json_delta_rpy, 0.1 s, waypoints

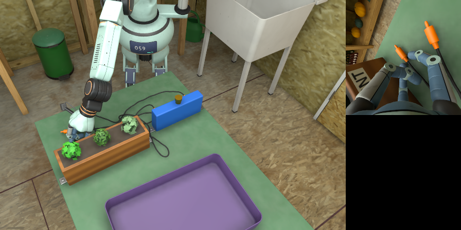R 697 -247 819, 33 -48 -81, -46 67 -58, 30, tips 0 28 102, 18 10 146, -17 10 146. Base. Camera 1308 81 1723, -64 5 -77, 3 100 4

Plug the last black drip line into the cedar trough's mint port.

{"arm": {"position": {"x": 0.0, "y": 0.2, "z": -1.1}, "grip": 0.06, "thumb": {"thumb_x": 0.0, "thumb_y": -0.1, "thumb_z": -1.1}, "index": {"index_x": -19.4, "index_y": -9.8, "index_z": -10.8}, "middle": {"middle_x": 14.7, "middle_y": -7.7, "middle_z": -4.9}}, "base": {"forward": 0.4, "left": 0.1, "turn_left": 0.1}}
